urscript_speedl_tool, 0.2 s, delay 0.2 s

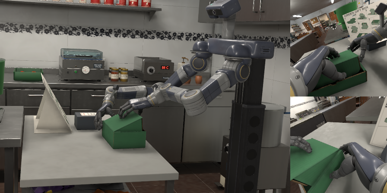R -159 483 2066, 48 64 -60, -80 4 -60, 89, tips 15 -5 124, 21 99 126, 4 99 126, -13 100 122, -28 100 105. L -61 428 2012, -41 88 24, 89 33 33, 65, tips 16 -8 125, 21 -84 126, 4 -91 125, -13 -93 121, -27 -87 109. Base. Camera 544, 1 16 99, 100 -5 0

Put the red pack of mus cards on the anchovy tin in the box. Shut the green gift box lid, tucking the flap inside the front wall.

speedl(in_tool([-0.012, 0.015, -0.033, -0.22, -0.21, 0.10]), a=5) # right
rq_move(85) # right
set_thumb([0.000, 0.022, -0.001]) # right
set_index([0.000, 0.006, 0.001]) # right
set_middle([0.000, -0.026, -0.002]) # right
set_ring([0.000, -0.027, 0.000]) # right
set_little([-0.002, -0.037, 0.005]) # right
speedl(in_tool([-0.009, 0.026, 0.027, -0.55, -0.26, -0.12]), a=5) # left
rq_move(82) # left
set_thumb([0.000, 0.008, 0.000]) # left
set_index([0.000, 0.000, 0.000]) # left
set_middle([-0.001, -0.005, 0.000]) # left
set_ring([-0.004, -0.005, 0.000]) # left
set_little([0.000, 0.000, 0.000]) # left
set_base([0.000, 0.000, 0.00])
